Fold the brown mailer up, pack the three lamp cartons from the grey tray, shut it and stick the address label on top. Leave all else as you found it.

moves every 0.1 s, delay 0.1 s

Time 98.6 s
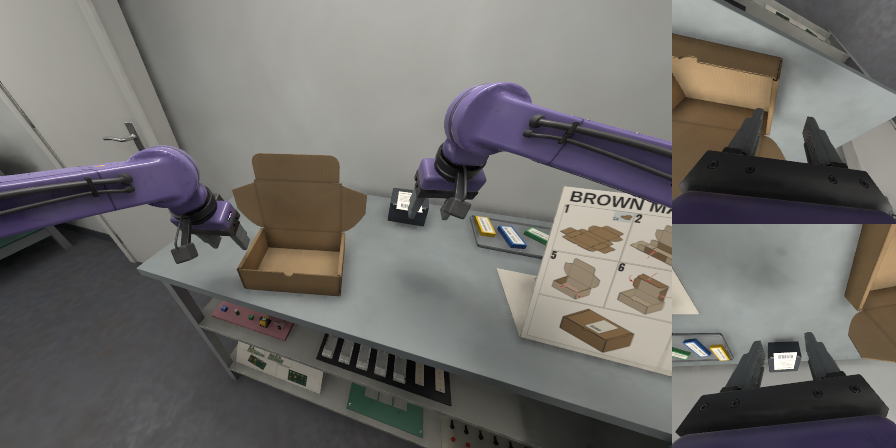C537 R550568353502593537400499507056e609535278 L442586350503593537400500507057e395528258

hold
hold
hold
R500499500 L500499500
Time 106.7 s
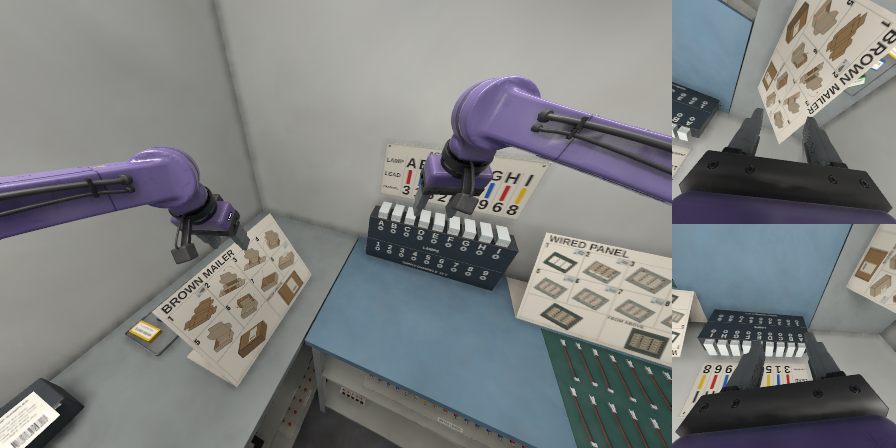C537 R551567354503593537400500507056e610536278 L442586350503593537400500507057e396528259

hold
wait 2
B500500503
B500500509
B500500515
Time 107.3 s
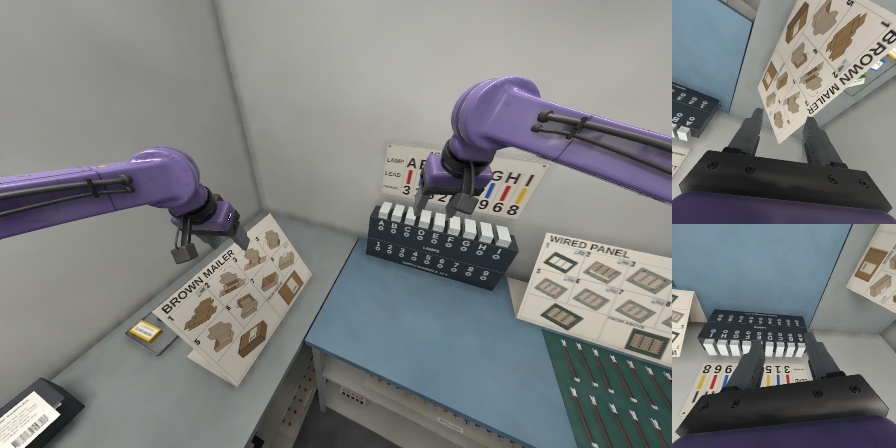C537 R551567354503593537400500507056e610536278 L442586350503593537400500507057e395528259

B500500521
R498500500 B500500527
L498500499 B500500533
B500500539
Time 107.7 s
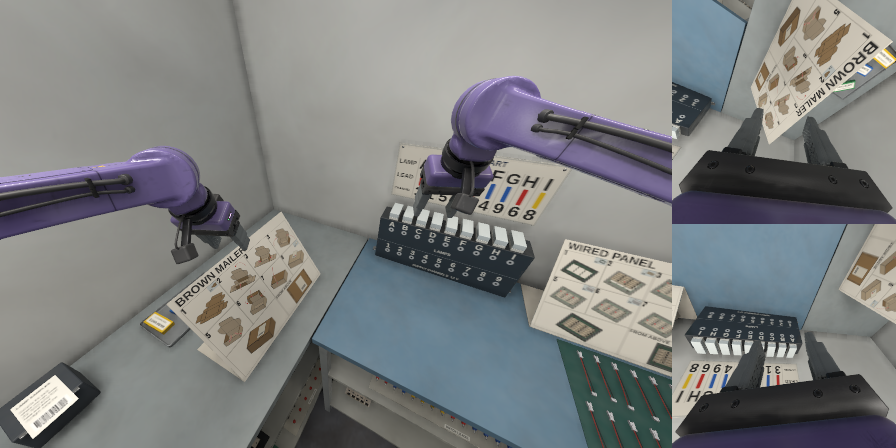C537 R551567354502593537400500507056e610536278 L442586350503593537400500507057e395528259

B500500544
B500500549
R499499500 B500500553
B500500558
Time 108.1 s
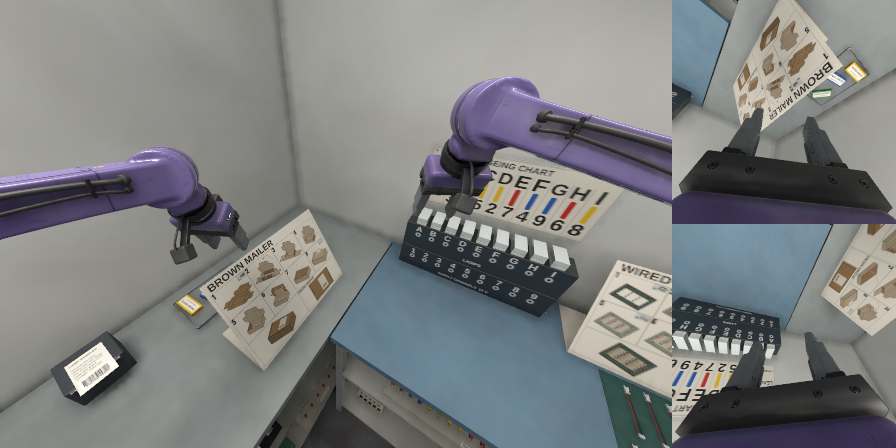C537 R551567354502593537400500507056e610536278 L442586349503593537400500507057e395528258

B500500563
B500500567
B499500571
R499500500 L499500499 B499500574
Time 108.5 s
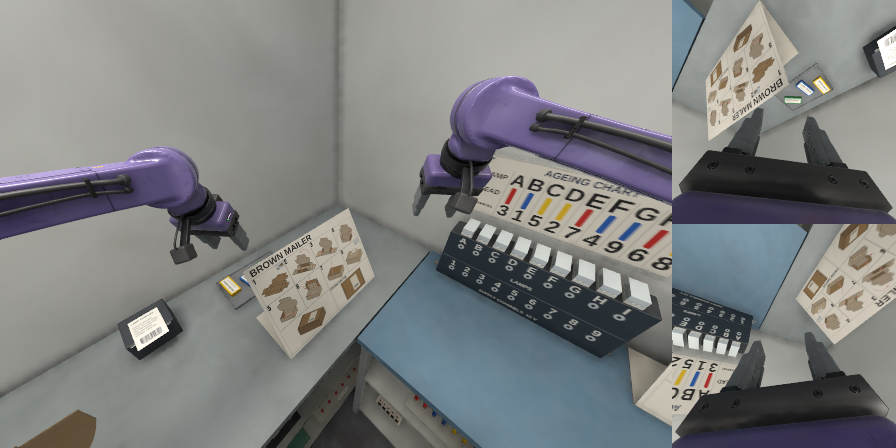C537 R551567354502593537400500507056e610536278 L442586349503593537400500507057e395528258

B500500578
B500500581
R499500500 L499500500 B500500583
B500500584
